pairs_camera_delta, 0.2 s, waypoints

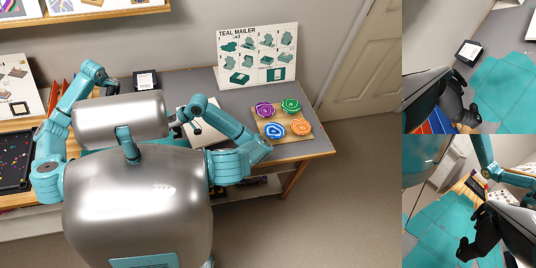R -140 17 1157, -14 58 80, -99 -3 -15, 30, tips 16 16 107, 16 79 108, 6 43 74. L -386 -154 1259, -2 77 64, -11 63 -77, 30, tips 16 -16 107, 16 -78 107, 6 -43 74. Base. Camera 1887, 0 -58 -82

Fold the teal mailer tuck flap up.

R: position x=+0 y=+20 z=+28 rotation rx=-0.1 ry=+0.1 rz=+0.1 grip=+1 thumb thumb_x=+0 thumb_y=+0 thumb_z=+0 index index_x=+0 index_y=+0 index_z=+0 middle middle_x=+0 middle_y=+0 middle_z=-1 | L: position x=+0 y=+20 z=+27 rotation rx=+0.3 ry=-0.4 rz=+0.3 grip=+1 thumb thumb_x=+0 thumb_y=+0 thumb_z=+0 index index_x=+0 index_y=+0 index_z=+0 middle middle_x=+0 middle_y=+0 middle_z=+1 | base forward=+0 left=+0 turn_left=+0.0
